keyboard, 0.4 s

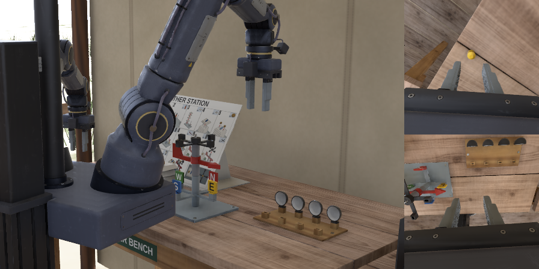R 145 217 1523, 0 100 0, 71 0 -70, 40. L -444 459 2113, 0 100 -1, 95 0 -30, 37. Base. Camera 533, 0 19 98, 100 0 0

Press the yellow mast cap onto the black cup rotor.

R> d1 L> a1 f8 w1
